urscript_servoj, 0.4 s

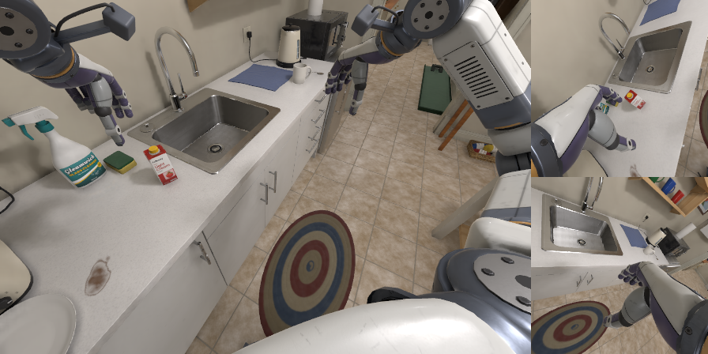R joints 65 74 -28 115 76 -94 37, 488 -377 1223, 4 5 -100, 100 -6 4, 83, tips 15 -2 124, 21 95 125, 4 96 125, -12 96 122, -28 97 106. L joints 104 34 -75 105 73 -95 65, 549 92 1234, 0 0 -100, -100 5 0, 81, tips 15 2 124, 24 -92 126, 6 -96 125, -10 -40 66, -22 -39 60. Torso joints 746. Base. Camera 123 -31 1457, 63 -26 -73, -39 -92 0
servoj([1.1269, 1.2906, -0.4870, 2.0150, 1.3334, -1.6458, 0.6374]) # right
rq_move(36) # right
set_thumb([0.015, -0.002, 0.124]) # right
set_index([0.021, 0.095, 0.125]) # right
set_middle([0.004, 0.096, 0.125]) # right
set_ring([-0.012, 0.096, 0.122]) # right
set_little([-0.028, 0.097, 0.106]) # right
servoj([1.8089, 0.5932, -1.3034, 1.8345, 1.2662, -1.6605, 1.1410]) # left
rq_move(40) # left
set_thumb([0.015, 0.002, 0.124]) # left
set_index([0.024, -0.092, 0.126]) # left
set_middle([0.006, -0.096, 0.125]) # left
set_ring([-0.010, -0.040, 0.066]) # left
set_little([-0.022, -0.039, 0.060]) # left
set_torso([0.746])
set_base([0.000, 0.000, 0.0000])

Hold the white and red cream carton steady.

servoj([1.0051, 1.2227, -0.5079, 2.2155, 1.1151, -1.5103, 1.1258]) # right
rq_move(86) # right
set_thumb([0.015, 0.009, 0.125]) # right
set_index([0.021, 0.089, 0.126]) # right
set_middle([0.004, 0.092, 0.125]) # right
set_ring([-0.013, 0.093, 0.122]) # right
set_little([-0.027, 0.093, 0.107]) # right
servoj([1.7443, 0.6118, -1.2952, 1.7652, 1.2661, -1.5259, 0.9117]) # left
rq_move(126) # left
set_thumb([0.015, -0.016, 0.124]) # left
set_index([0.024, -0.077, 0.125]) # left
set_middle([0.006, -0.078, 0.125]) # left
set_little([-0.021, -0.039, 0.061]) # left
set_base([0.000, 0.000, 0.0002])
